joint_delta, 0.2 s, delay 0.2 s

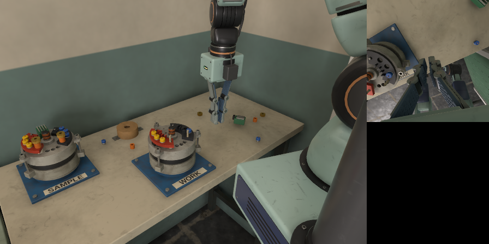R joints -34 25 -29 126 22 34 -21, 405 61 131, 0 0 -100, 17 -98 0, 8. Torso joints 377. Base. Camera -203 349 513, 82 -25 -52, -29 -96 0

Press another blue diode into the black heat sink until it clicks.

R683561551483530452311501 B500500500
